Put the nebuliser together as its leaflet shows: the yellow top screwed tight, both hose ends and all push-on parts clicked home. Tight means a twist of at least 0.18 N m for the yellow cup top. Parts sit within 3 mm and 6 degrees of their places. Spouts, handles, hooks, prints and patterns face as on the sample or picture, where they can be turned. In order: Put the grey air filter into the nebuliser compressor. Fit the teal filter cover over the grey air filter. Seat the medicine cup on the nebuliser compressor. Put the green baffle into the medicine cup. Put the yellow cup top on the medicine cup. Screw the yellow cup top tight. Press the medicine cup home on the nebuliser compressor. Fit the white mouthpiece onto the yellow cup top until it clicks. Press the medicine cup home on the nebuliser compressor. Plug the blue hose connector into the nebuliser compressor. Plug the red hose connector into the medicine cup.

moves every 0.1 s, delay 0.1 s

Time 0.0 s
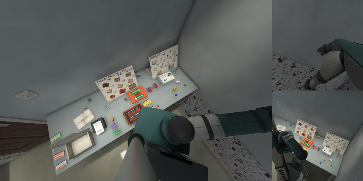C567 R648706263547588507588452506096t515488623i523605624m506606625e633593257

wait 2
Ri501500500
Ri502500500m501500500
Rm502500500
Rm502500500
hold
Ri501500500
hold
Rt500501500i500499500m500499500
R501498505501499501500t500511501i500485501m500488500
R502495513503498503500t500513501i500485501
R504491523505497505500t500514501i500488500m500488500
R506487532507496507500t500513500i500489500m500488500
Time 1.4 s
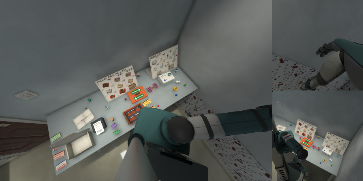C567 R648705266545589510589454506082t515497624i524593626m506597625e633590259

R505484540508495510500t500513500i500488500m500488500
R502481545508494511500t500512500i500490500m500488500
R498479546508495511500t500504500i500495500m500495500
R494478546507495512500t500503500i500498500m500495500
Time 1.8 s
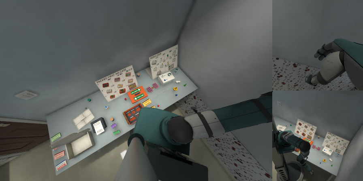C567 R650699282532592523593465508052t515513625i524579625m506582625e625575270

R490476544506495512500t500502500i500498500
R487475543506496512500t501516498i499491499m500491498
R483475541505496512500t500507499i500496499m500496499
R479475540504497512500t500497500i500503500m500501500
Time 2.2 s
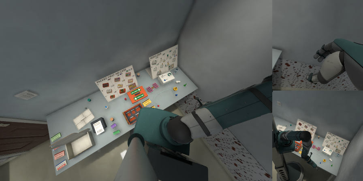C567 R645689301514593533598481512040t515519624i523574625m506576625e611558277

R475474537504497511500
R472473535503497511500
R470473532502497512500
R468473529501498512500
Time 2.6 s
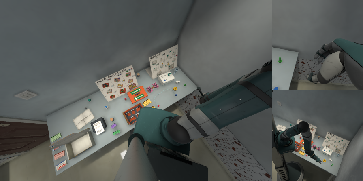C567 R635678317497592538599497515044t515517624i523577625m506576625e595545279

R465473526501498511500
R463473524500498511500
R463474520499498510500
R464475516499498509500
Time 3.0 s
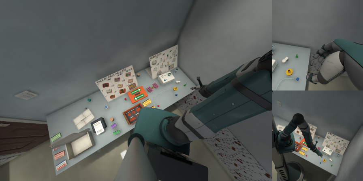C567 R620666328480590539597514518045t515517624i523577625m506577625e578535275

R470480512499499508500
R478486509499499506500
R487492507
hold
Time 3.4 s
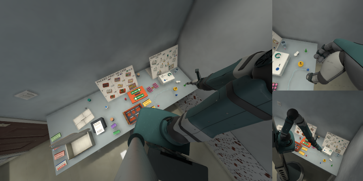C567 R607657333470588537595525519045t515517624i523577625m506577625e567530269

hold
hold
R499500500
hold
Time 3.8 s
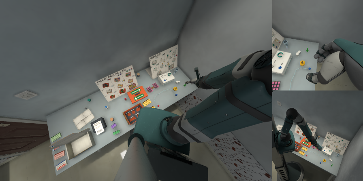C567 R606656334469588536595525520045t515517624i523577625m506577625e566530269

hold
Re497503496
hold
R500499500e494506492
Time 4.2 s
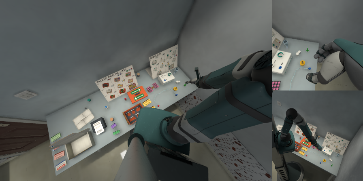C567 R605656333469588536595525520045t515517624i523577625m506577625e566529268

Re492508490
Re491509489
Re491509489
Re491511488
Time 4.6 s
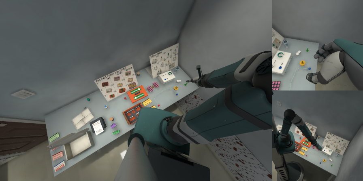C567 R605651333469588537595525520045t515517624i523577625m506577625e563528264

Re490513487
R500499500e489515486
R500499500e488516485
Re488518485
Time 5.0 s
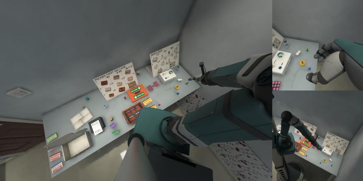C567 R605643333469588537595525520045t515517624i523577625m506577625e559526259

Re489519485
Re489520486
Re490520487
Re490520488
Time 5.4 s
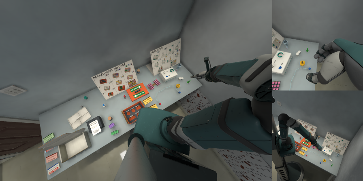C567 R605634333469588537595525520045t515517624i523577625m506577625e554525253

Re491520488
Re491520489
Re492521490
Re492521490
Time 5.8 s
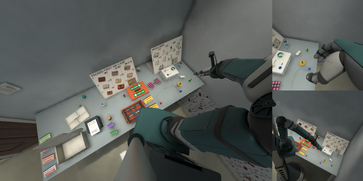C567 R605625333469588537595525520045t515517624i523577625m506577625e550525247

Re493521491
Re493521491
Re494521492
Re494521493
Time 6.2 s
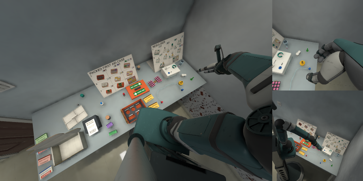C567 R605617333469588537595525520045t515517624i523577625m506577625e546525243

Re495521493
Re495521494
Re496521494
Re496521495
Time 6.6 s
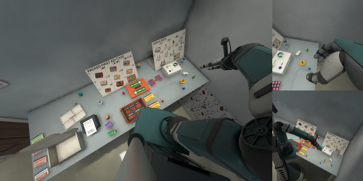C567 R605608333469588537595525520045t515517624i523577625m506577625e544525240

R500501500e497517496
Re498513498
Re499510499
Re499508499
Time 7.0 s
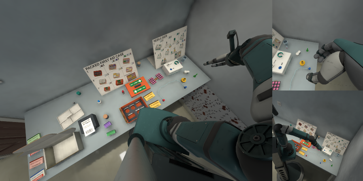C567 R605601333469588537595525520045t515517624i523577625m506577625e542526238

hold
Re500504500
hold
hold
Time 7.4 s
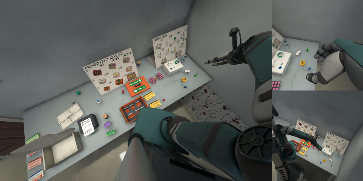C567 R605599333469588536595525520045t515517624i523577625m506577625e542527237

hold
hold
R495502504500498500500
R489504507499495499500
R483505511499491498500
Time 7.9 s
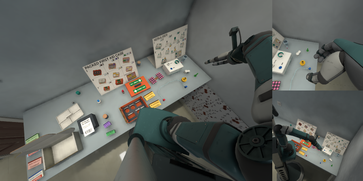C567 R605600334468588536594525521045t515517624i523577625m506577625e542527237

R478506515499488497500
R473508518499486497500
R470509519498485497500
R468509520498484497500
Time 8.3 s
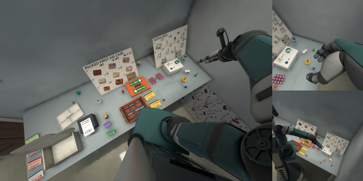C567 R596602340466590529591522536045t515517624i523577625m506577625e544527238

R468508521499484497500
R468509521499484497500
R468509520500484497500
R469508519500486497500
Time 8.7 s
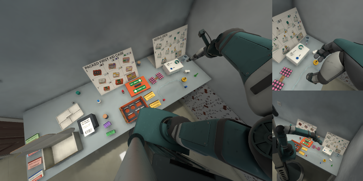C567 R583606347465592518580519556045t515517624i523577625m506577625e547526241

R472507517500488498500
R478505513500490498500
R485503509500493499500
R492502504
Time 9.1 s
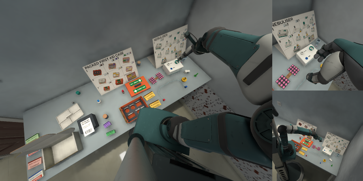C567 R572609354466593511569516570045t515517624i523577625m506577625e550526245

R496501501500499500500
hold
hold
hold
